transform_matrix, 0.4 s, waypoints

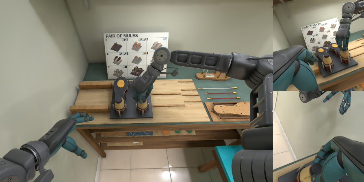R 443 -347 1020, -1 3 -100, 18 98 3, 26, tips 14 26 124, 24 65 125, 6 67 126, -10 42 57. L 437 -51 1107, -14 -39 -91, -70 69 -18, 96, tips 15 12 123, 21 -106 124, 4 -106 125, -13 -107 122. Head -46 50. Camera 213 -56 1522, 44 -46 -77, -72 -69 0
right matrix: -0.984 0.178 -0.010 0.443 0.178 0.984 0.029 -0.347 0.015 0.027 -1.000 1.020; gripper: 0.026; thumb: 0.014 0.026 0.124; index: 0.024 0.065 0.125; middle: 0.006 0.067 0.126; ring: -0.010 0.042 0.057
left matrix: -0.704 -0.695 -0.145 0.437 -0.607 0.695 -0.387 -0.051 0.369 -0.184 -0.911 1.107; gripper: 0.096; thumb: 0.015 0.012 0.123; index: 0.021 -0.106 0.124; middle: 0.004 -0.106 0.125; ring: -0.013 -0.107 0.122
head: -0.810 0.877

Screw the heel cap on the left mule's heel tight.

right matrix: -0.615 0.788 0.021 0.443 0.788 0.614 0.035 -0.345 0.014 0.038 -0.999 1.020; gripper: 0.011; thumb: 0.016 0.041 0.120; index: 0.023 0.059 0.123; middle: 0.006 0.058 0.123
left matrix: -0.704 -0.696 -0.144 0.437 -0.608 0.694 -0.386 -0.051 0.369 -0.184 -0.911 1.107
head: -0.808 0.878
